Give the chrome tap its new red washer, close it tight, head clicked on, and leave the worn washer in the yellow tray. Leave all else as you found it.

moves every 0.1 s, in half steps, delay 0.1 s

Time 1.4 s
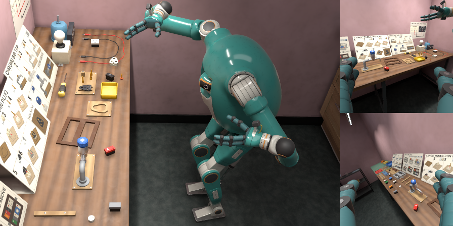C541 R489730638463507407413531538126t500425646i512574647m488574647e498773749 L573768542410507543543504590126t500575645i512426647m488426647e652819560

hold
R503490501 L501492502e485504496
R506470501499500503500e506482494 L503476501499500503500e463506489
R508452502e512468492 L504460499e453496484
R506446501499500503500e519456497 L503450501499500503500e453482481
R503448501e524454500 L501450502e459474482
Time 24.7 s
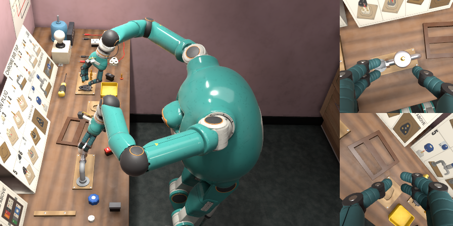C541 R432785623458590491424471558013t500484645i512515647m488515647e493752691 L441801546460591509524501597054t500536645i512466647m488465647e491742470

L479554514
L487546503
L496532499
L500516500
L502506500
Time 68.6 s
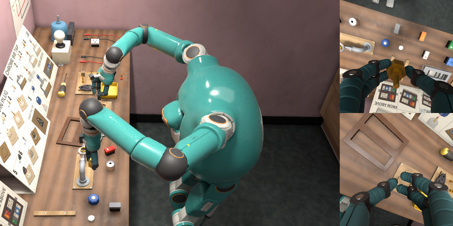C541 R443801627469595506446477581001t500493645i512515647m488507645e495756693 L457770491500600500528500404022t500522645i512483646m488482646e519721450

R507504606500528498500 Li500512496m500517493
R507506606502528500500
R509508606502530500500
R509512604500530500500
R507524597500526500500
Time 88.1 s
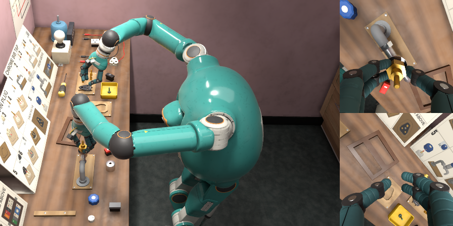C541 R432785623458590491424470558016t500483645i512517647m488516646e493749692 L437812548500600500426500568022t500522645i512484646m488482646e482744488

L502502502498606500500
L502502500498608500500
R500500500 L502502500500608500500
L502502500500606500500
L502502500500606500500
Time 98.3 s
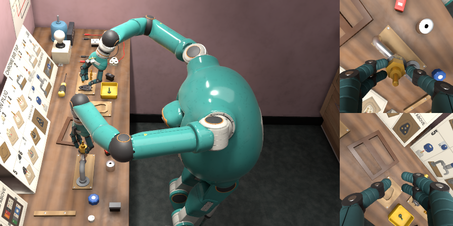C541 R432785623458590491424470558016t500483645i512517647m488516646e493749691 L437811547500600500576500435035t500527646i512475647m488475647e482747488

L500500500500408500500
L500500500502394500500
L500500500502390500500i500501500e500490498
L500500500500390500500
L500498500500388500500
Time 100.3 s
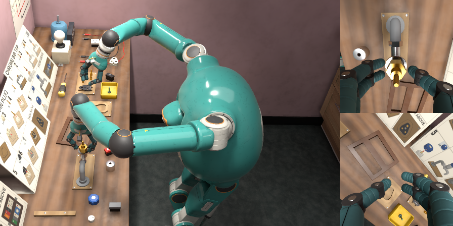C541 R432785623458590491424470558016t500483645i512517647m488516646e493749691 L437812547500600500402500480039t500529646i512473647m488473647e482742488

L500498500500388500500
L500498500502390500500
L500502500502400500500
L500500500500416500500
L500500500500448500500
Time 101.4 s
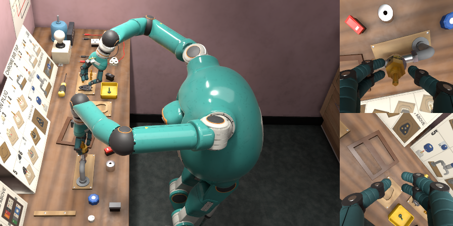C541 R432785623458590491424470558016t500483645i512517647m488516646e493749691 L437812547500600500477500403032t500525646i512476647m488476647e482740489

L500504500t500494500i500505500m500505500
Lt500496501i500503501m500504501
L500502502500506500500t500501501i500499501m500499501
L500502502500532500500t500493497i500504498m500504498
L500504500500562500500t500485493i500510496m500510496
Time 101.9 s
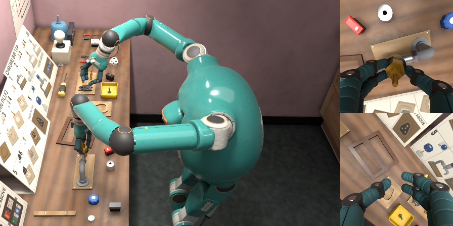C541 R432785623458590491424470558016t500483645i512517647m488516646e493749691 L437812547500600500473500404027t500523646i512479647m488479647e482740489

L500502500500586500500t500481492i500513495m500513495
L500500502498598500500i500511496
L502500502498602500500t500482493i500512496m500514495
L502500502500604500500
L502498500500606500500
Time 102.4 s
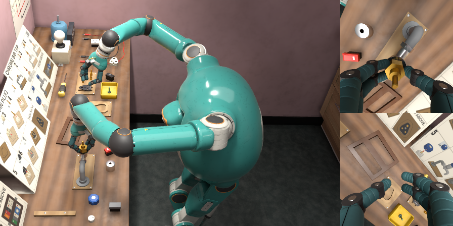C541 R432785623458590491424470558016t500483645i512517647m488516646e493749691 L437813547500600500410500456022t500520645i512481645m488480646e482743488

L502498500500606500500i500511497e500498500
L502500500498604500500
L502500500498604500500
L502500498500602500500
L502500498500604500500
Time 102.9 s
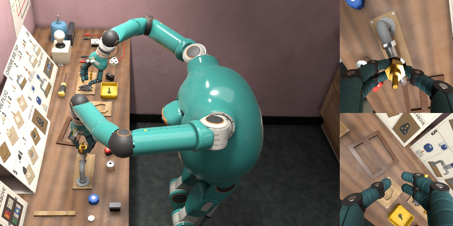C541 R432785623458590491424470558016t500483645i512517647m488516646e493749691 L437813548500600500413500550022t500520645i512482646m488480646e482743488

L503500496498604500500
L503500496498604500500
L503500496500604500500
L503500496500604500500
L501500496498604500500
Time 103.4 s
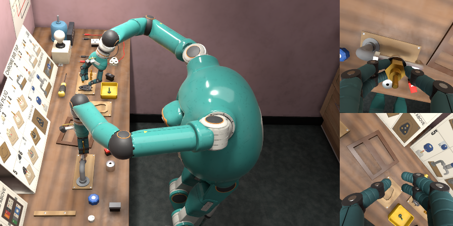C541 R432785623458590491424470558016t500483645i512517647m488516646e493749691 L437813548500600500492500600022t500521645i512482646m488481646e482745488

L501500494498604500500
L501500494500604500500
L499500494500604500500
L499500494498604502500
L499500496498604502500
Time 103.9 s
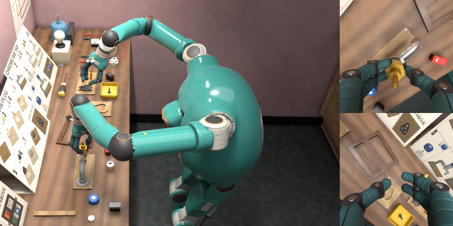C541 R432785623458590491424470558016t500483645i512517647m488516646e493749691 L438813548500600500578500562022t500521645i512482646m488481646e482746488

L497500495498602500500
L497500495500602500500e500496498
L497500495500604500500
L497500495498602500500
L496500497498592502500
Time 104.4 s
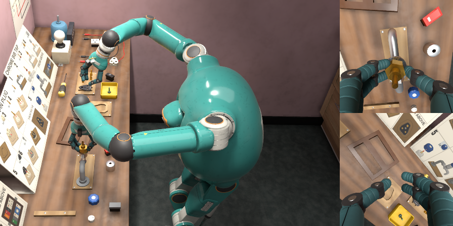C541 R432785623458590491424470558016t500483645i512517647m488516646e493749691 L438813548500600500596500471022t500521645i512482646m488481646e482747488

L496500497500578502500
L496500497500546500500
L496500497500516500500
hold
hold
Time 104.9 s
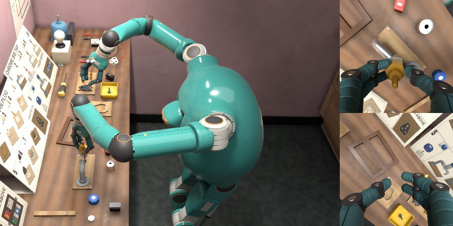C541 R432785623458590491424470558016t500483645i512517647m488516646e493749691 L438813548500600500572500431022t500521645i512482646m488481646e482747488

L496498499t500486495i500508497m500510497
Lt500495498i500503499m500503499
L496496499t500501500i500499500m500499500
Lt500502500i500498500m500498500
L498494500t500503500i500497500m500497500
L498494498500494500500t500503500i500496500m500496500
L500498498500468500500t500504500i500494500m500495500
L500500500500436500500t500504500i500494501
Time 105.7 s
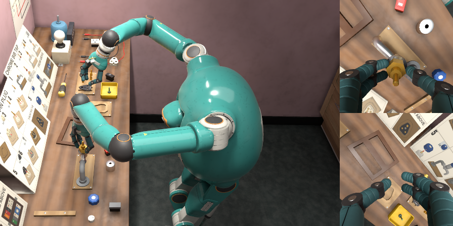C541 R432785623458590491424470558016t500483645i512517647m488516646e493749691 L437812547500600500576500434031t500525645i512478646m488477646e482746488

L500500500500412500500m500497501
L500500500500398500500t500501500
L500500500502394500500
L500500500502394500500
L500500500500392500500e500490502
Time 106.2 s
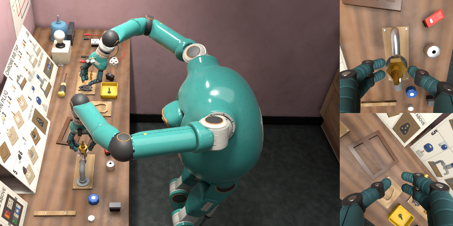C541 R432785623458590491424470558016t500483645i512517647m488516646e493749691 L437812547500600500599500515038t500529645i512473647m488473647e482746487

L500502500500394500500
L500500500502394500500
L500500500502394500500
L500500500500392500500
L500500502500392500500
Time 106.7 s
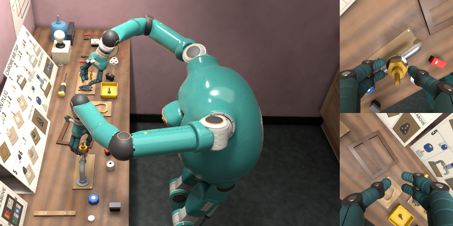C541 R432785623458590491424470558016t500483645i512517647m488516646e493749691 L437812547500600500541500591038t500528645i512473647m488473647e482745488

L500500500500394500500
L500500500502394500500
L500500500502394500500e500490500
L500500500500394500500
L500500500500394500500
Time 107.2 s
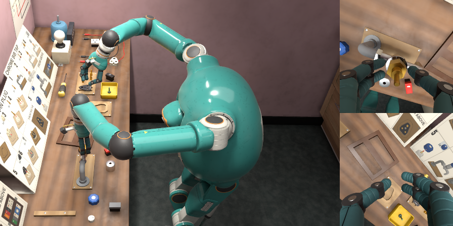C541 R432785623458590491424470558016t500483645i512517647m488516646e493749691 L437812547500600500445500584038t500528645i512473647m488473647e482743488

L500500500502394500500
L500500500502394500500
L500500500500394498500
L500500500500404498500
L500500500500422500500
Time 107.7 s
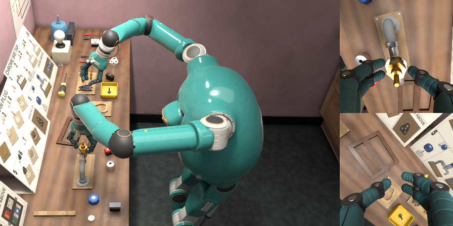C541 R432785623458590491424470558016t500483645i512517647m488516646e493749691 L437812547500600500400500500038t500528645i512473647m488473647e482742488

L500500500500452500500
hold
hold
hold
Lt500492500i500509500m500509500
Lt500488500i500512500m500512500
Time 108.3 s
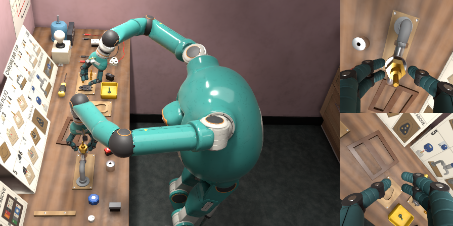C541 R432785623458590491424470558016t500483645i512517647m488516646e493749691 L437812547500600500404500472038t500528645i512473647m488473647e482742488

L500502500t500496499i500504499m500504499
Lt500484494i500512496m500512496
L502504500t500470484i500521490m500523489
L502504500500504500500t500462477i500529486m500530485
L502502502500530500500m500530485
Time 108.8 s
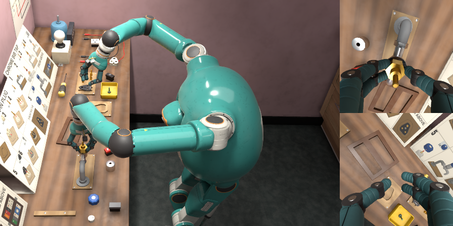C541 R432785623458590491424470558016t500483645i512517647m488516646e493749691 L437812547500600500404500472021t500520644i512483645m488481646e482742488

L502502502500558500500t500462477i500527487m500532485
L502500502500578500500e500498500
L502500502500590500500
L504500503500594500500
L504500501500596502500
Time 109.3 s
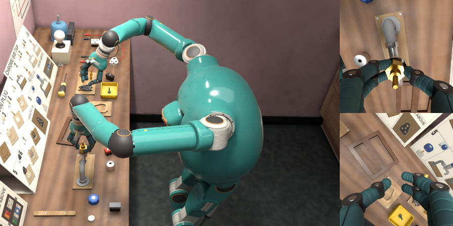C541 R432785623458590491424470558016t500483645i512517647m488516646e493749691 L437813547500600500406500533020t500519644i512484645m488481646e482743488

L504502501500594502500
L504502501498594500500
L504502501498596500500
L504502499500594500500
L505500497500586500500
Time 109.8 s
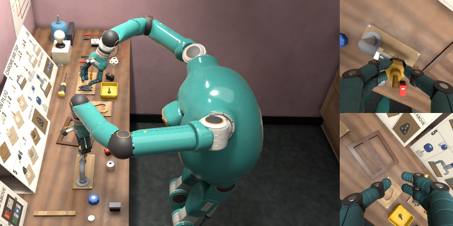C541 R432785623458590491424470558016t500483645i512517647m488516646e493749692 L437813548500600500465500594020t500519644i512484645m488481646e482745488

L505502497498572500500
L505502497498542500500
hold
hold
L503500495500516500500
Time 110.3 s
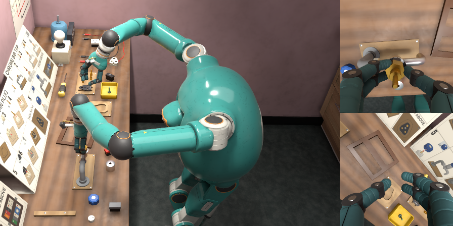C541 R432785623458590491424470558016t500483645i512517647m488516646e493749691 L437813548500600500506500600020t500519644i512484645m488481646e482745488

L503500495500530500500
L503502495500534500500
L503502495498536500500
L503500495498536500500
L503500495500534498500
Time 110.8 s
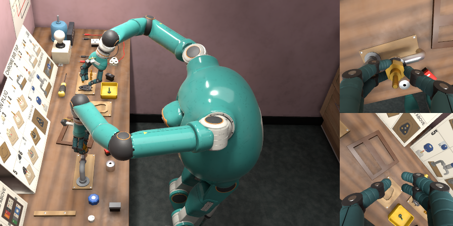C541 R432785623458590491424470558016t500483645i512517647m488516646e493749691 L437813548499600500533500594020t500519644i512484645m488481646e482745488

L503500495500534498500
L503500495500536500500
L501502494498536500500
L501500494498536500500
L501500494500536500500
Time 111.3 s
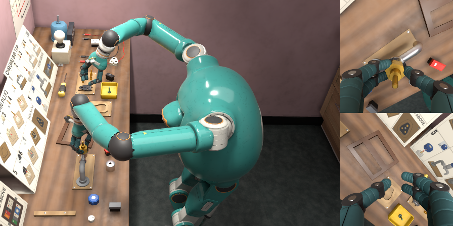C541 R432785623458590491424470558016t500483645i512517647m488516646e493749691 L437813548500600500561500579020t500519644i512484645m488481646e482746488

L501502494500534500500
L501500494500528500500
L501500494500518500500
L500500492500514500500e502494498
L499500494500514500500i500526488m500533484e502492498
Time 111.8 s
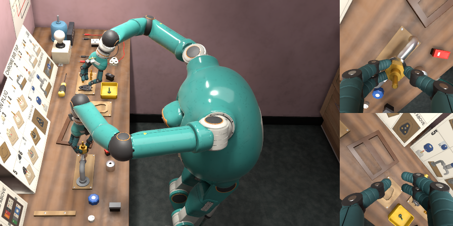C541 R432785623458590491424470558016t500483645i512517647m488516646e493749691 L437813548500600500577500563020t500519644i512484645m488481646e482746488

L499502494498514500500
R500500498 L500500498500498500500
hold
hold
hold
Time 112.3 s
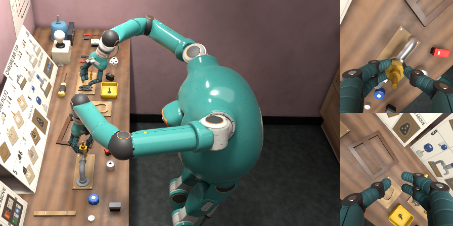C541 R432784623458590491424470558016t500483645i512517647m488516646e493749691 L437813549499600500578500562019t500519644i512484645m488481646e482745488

hold
L500498498t500471485i500520492m500526489
L500498498500500500500t500489496i500507498m500509497
L500496498500498500500t500501500i500499500m500499500
Lt500502500i500498500m500498500
L500496498500498500500t500503500i500497500m500497500
L500492498t500503500i500497500m500497500
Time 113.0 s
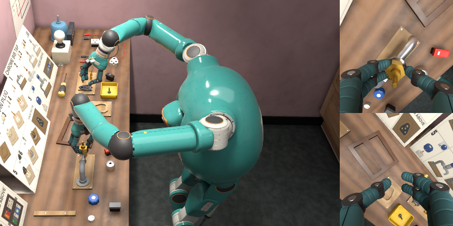C541 R432784623458590491424470558016t500483645i512517647m488516646e493749691 L437812548499600500577500563026t500523644i512481646m488478646e482745488

L500470498t500513500i500484500m500488500
L500448500t500516500i500484500m500488500
L500436502t500511501i500487501
L504440501t500504501
L510462500502496502500
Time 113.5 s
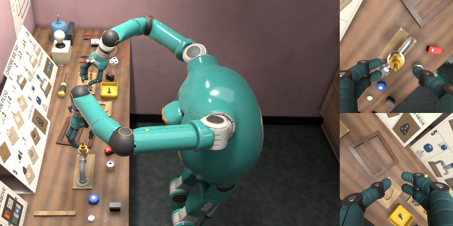C541 R432784623458590491424470558016t500483645i512517647m488516646e493749691 L438799548499600500577501564054t500537645i512465647m488466646e483738488

L520486500505492505500
L537498499509486508500
L553502501510480512500
L559514500511476517500
L559528500513476517500
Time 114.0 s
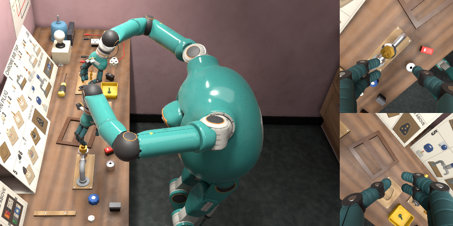C541 R432784623458590491424470558016t500483645i512517647m488516646e493749691 L448799548488599506567503575054t500536645i512465647m488465646e488737477

L557550500513476517500
L554566497513474517500
L552578496513474517500
L548580496511474517500
L547580498511476515500
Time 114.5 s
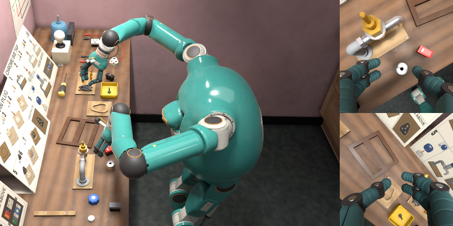C541 R432784623458590491424470558016t500483645i512517647m488516646e493749691 L463816548470595513547503588054t500536645i512465647m488465646e492747468

L543572499511478515500
L533554499510484512500
L521534498507490507500e505530497
L510516500e502510500
L504506501500498500500
